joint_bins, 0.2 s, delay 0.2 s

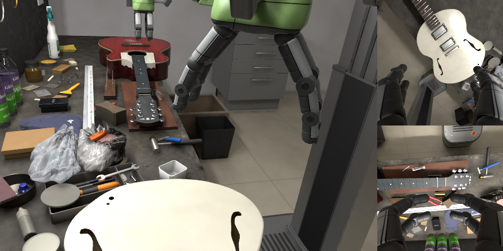R joints 10 20 33 63 112 157 13, 576 -289 267, 0 0 -100, 3 100 0, 36, tips 18 -26 131, 18 25 130, -18 25 130, -18 -25 130. L joints 32 25 60 28 120 147 -130, 536 485 346, 0 0 -100, 79 -61 0, 126, tips 18 74 147, 18 -74 147, -18 -74 147, -18 74 147. Torso joints 841. Camera 684 794 486, -23 -87 -44, -97 22 6

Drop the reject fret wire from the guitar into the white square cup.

128 129 129 127 125 131 125 73 128 128 128 128 128 128 128 128 128 128 128 128 128 129 129 127 127 129 127 255 128 128 128 128 128 128 128 128 128 128 128 128 116
